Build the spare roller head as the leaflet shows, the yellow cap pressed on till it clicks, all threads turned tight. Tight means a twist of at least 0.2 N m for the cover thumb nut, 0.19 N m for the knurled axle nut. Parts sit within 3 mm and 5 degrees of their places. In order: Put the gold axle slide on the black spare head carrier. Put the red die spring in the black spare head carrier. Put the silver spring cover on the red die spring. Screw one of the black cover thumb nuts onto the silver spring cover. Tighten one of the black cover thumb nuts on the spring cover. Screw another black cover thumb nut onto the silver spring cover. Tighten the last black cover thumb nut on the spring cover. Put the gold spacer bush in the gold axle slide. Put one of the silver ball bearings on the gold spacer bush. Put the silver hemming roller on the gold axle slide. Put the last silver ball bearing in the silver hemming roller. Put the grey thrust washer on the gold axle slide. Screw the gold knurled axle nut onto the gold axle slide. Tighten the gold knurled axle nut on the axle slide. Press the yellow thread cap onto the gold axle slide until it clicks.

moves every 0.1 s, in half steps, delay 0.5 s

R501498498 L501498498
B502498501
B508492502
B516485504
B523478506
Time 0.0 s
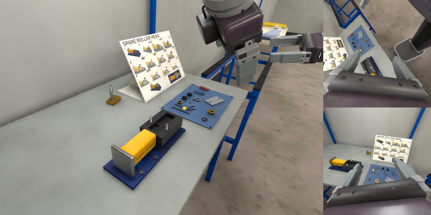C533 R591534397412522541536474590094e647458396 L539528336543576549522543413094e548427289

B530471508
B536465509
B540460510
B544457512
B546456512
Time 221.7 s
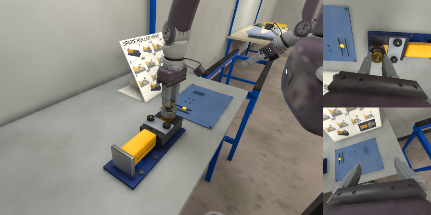C533 R604564453448573544565500576094e635453427 L513583383500600500426500433031e529463356

L499498496500606500500
L499498496499606502500
L499498496501606503500
L499498497501606503500
L499498497501606503500
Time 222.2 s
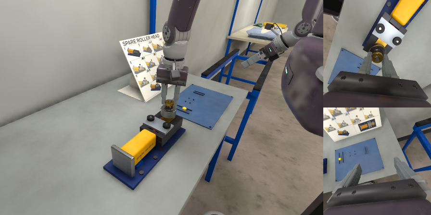C533 R604563453448573544565500576094e635453427 L513583382500600500404500529031e529463356

L499498497501606503500
L499498497501606503500
L498498499502606501500
L498498499502598501500
L500498500502560501500
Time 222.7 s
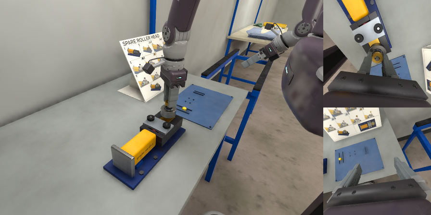C533 R604563453448573544565500576094e635453427 L513583382501600500476500597031e529463355

L500498500502520501500
hold
hold
L500498500502466501510
L500498500502430501507
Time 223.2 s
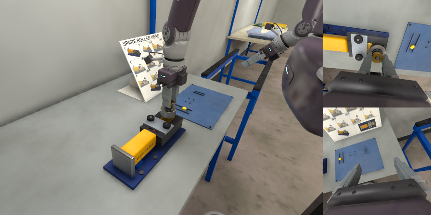C533 R604563452448573544565500576094e635453427 L513583382500600500565500576031e529463355

L501500498501408498500
L501498496501396498500
L501498496500394500500
L501498496500394500500
L501500496500392500500
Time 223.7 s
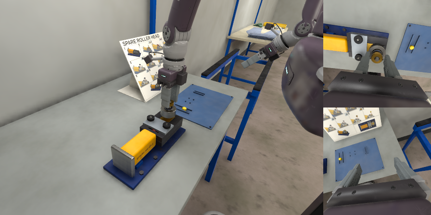C533 R604563452448573544565500576094e635453427 L513583382500600500554500584040e529463355

L501500496500392500500
L501498498501392498500
L501498498501394498500
L499498496500394500500
L499498496500392500500
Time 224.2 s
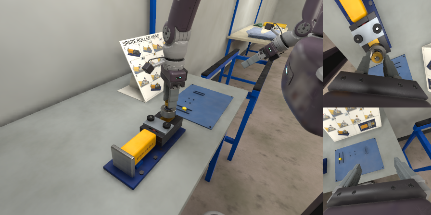C533 R604563452448573544565500576094e635453427 L513583382500600500458500591038e529463355

L501498498501392498500
L501498498501394498500
L501498496500394500500
L501498498500392500500
L501500498501392498500
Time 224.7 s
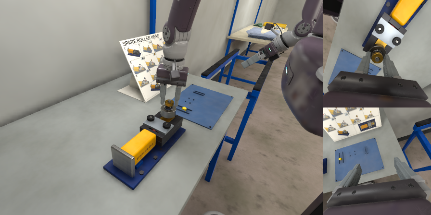C533 R604563452448573544565500576094e635453427 L513583382500600500400500510038e529463355

L501500496501392498500
L501498496500394500500
L501498498500394500500
L501498498500392500500
L501498498500392500500
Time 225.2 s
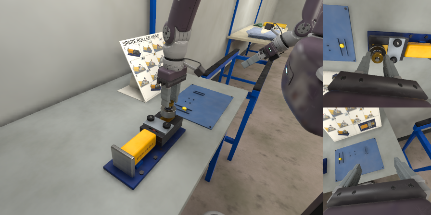C533 R604563452448573544565500576094e635453427 L513583382500600500442500419038e529463355

L501498498502392501500
L499498496502394501500
L499498496500394500500
L501498498501392498500
L501498498502392501500
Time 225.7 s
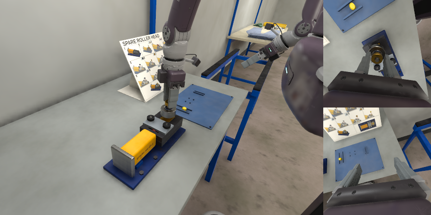C533 R604563452448573544565500576094e635453427 L513583382500600499541499409038e529464355

L501498498500400500500
L501498498500440500500
L499498497500480500500
hold
hold
